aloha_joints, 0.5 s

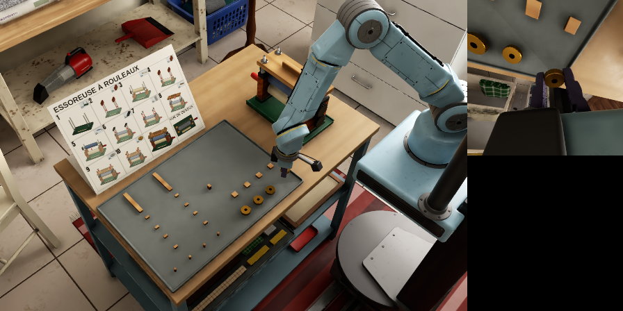R joints -44 44 15 116 -34 27 42, 319 374 56, 0 0 -100, 52 -85 0, 26. Torso joints 554. Base. Camera -169 1056 1168, 45 -43 -78, -69 -72 0
[-0.761, 0.764, 0.269, 2.030, -0.592, 0.473, 0.725, 0.36, 0.554, 0.000, 0.000, 0.000]

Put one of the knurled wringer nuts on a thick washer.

[-0.334, 0.554, 0.599, 2.191, -0.758, 0.648, -0.114, 0.00, 0.553, 0.000, 0.000, 0.000]
